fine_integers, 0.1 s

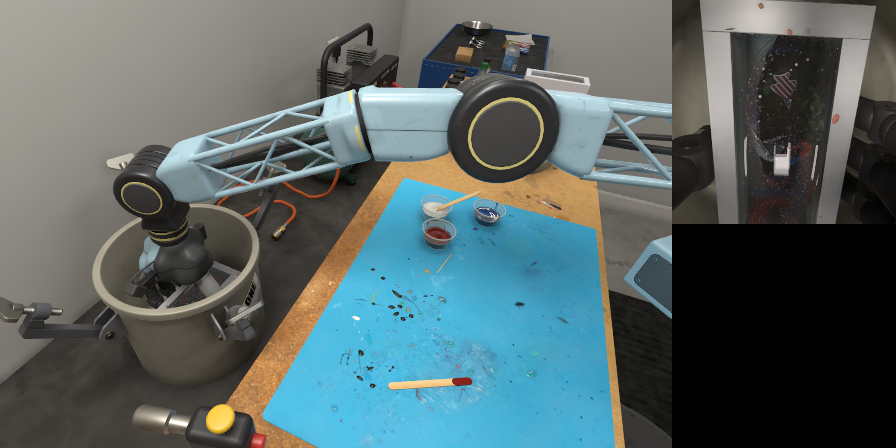R 488 846 794, 0 0 -100, 73 69 0, 74, tips 0 -52 176, 30 46 178, 0 46 178, -30 46 178. Camera -38 775 1395, 71 -29 -64, -35 -94 3
48805,84617,79437,12408,28825,-39,7440,0,-5202,17573,3034,4562,17815,0,4568,17819,-3034,4574,17788

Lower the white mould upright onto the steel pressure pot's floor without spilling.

48844,84572,79976,12410,28834,-21,5950,0,-2777,17182,3034,3092,17607,0,3098,17612,-3034,3103,17587
